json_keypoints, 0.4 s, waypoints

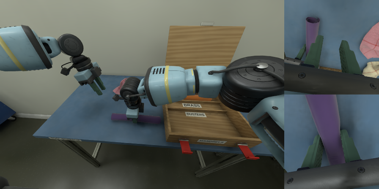R 494 67 21, 8 -1 -100, 100 -1 8, 31. L 552 241 152, 0 -26 -97, 100 0 0, 30. Base. Head 5 42. Camera 207 7 450, 74 6 -67, 9 -100 0
{"right": {"points": [485.1, 68.7, 141.1, 468.7, 67.6, 19.5, 520.0, 67.3, 23.4]}, "left": {"points": [551.9, 271.7, 268.1, 576.9, 240.5, 152.2, 526.7, 240.7, 152.2]}, "base": [0.0, 0.0, 0.000], "head": [0.086, 0.732]}

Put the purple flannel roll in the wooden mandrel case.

{"right": {"points": [519.0, 60.7, 240.1, 513.9, 59.5, 119.7, 533.9, 59.4, 120.6]}, "left": {"points": [551.5, 271.5, 268.2, 576.6, 240.3, 152.3, 526.4, 240.5, 152.3]}, "head": [0.084, 0.732]}
